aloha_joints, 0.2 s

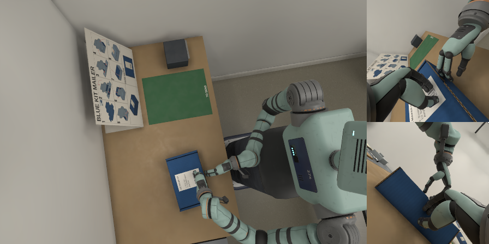R joints -1 9 -51 114 -45 -61 79, 385 -9 44, 66 8 -74, 74 8 67, 16, tips 13 25 105, 18 53 105, 3 54 105. L joints 40 19 -31 99 85 -98 -3, 445 9 86, 11 1 -99, -11 99 -1, 19, tips 14 -23 105, 17 -54 106, 4 -56 105. Torso joints 314. Base. Camera 516 -93 1209, -5 -15 -99, -98 18 2
[0.704, 0.333, -0.544, 1.732, 1.483, -1.710, -0.058, 0.24, 0.014, -0.023, 0.105, 0.017, -0.054, 0.106, 0.004, -0.056, 0.105, -0.017, 0.162, -0.897, 1.992, -0.777, -1.065, 1.375, 0.20, 0.013, 0.025, 0.105, 0.018, 0.053, 0.105, 0.003, 0.054, 0.105, 0.314, 0.000, 0.000, 0.000]

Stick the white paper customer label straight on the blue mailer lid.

[0.713, 0.344, -0.538, 1.753, 1.505, -1.735, -0.031, 0.49, 0.013, -0.012, 0.105, 0.018, -0.071, 0.105, 0.004, -0.065, 0.105, -0.037, 0.213, -0.891, 2.049, -0.762, -1.050, 1.362, 0.40, 0.013, 0.015, 0.105, 0.018, 0.064, 0.105, 0.003, 0.064, 0.105, 0.313, 0.000, 0.000, 0.000]
